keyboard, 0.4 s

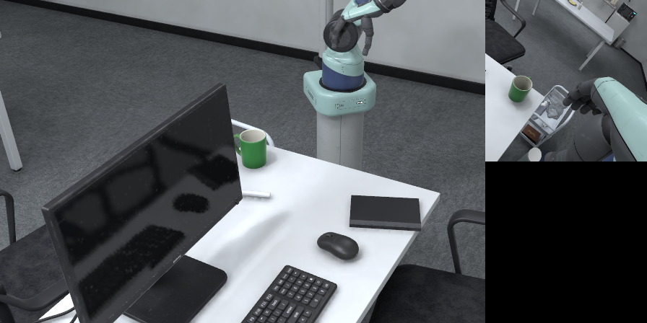R 248 710 1649, -18 98 -5, -90 -14 42, 71, tips 15 4 125, 21 89 126, 4 91 125, -12 92 122, -27 92 108. Camera 1809, -3 54 84, 100 6 0

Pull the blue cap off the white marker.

> a57 f44 s26 i1 q15 j6 x35 thumb 0 12 0 index 0 -13 0 middle 0 -14 0 ring 0 -14 0 little 0 -16 -1
